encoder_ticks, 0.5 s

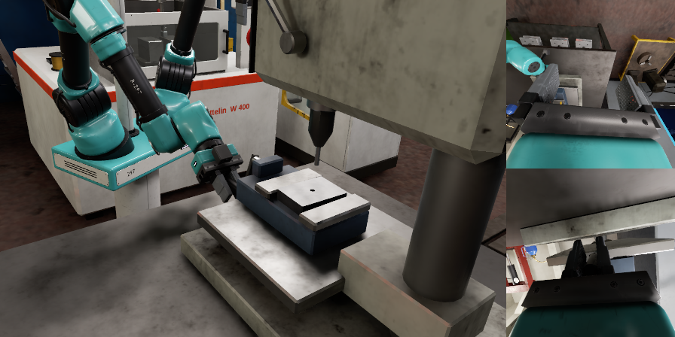R joints 14 30 123 -152 38 146, 667 -357 67, 76 -31 -58, 39 92 2, 20. L joints -44 29 76 -14 89 15, 529 -39 382, 0 0 -100, 50 86 0, 94. Camera 1120 -1047 520, -46 78 -43, 85 52 5
2207,2384,3443,316,2485,3714,20,1551,2382,2908,1885,3062,2224,94

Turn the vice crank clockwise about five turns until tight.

2121,2415,3422,438,2514,3654,1,1551,2382,2908,1886,3062,2223,94
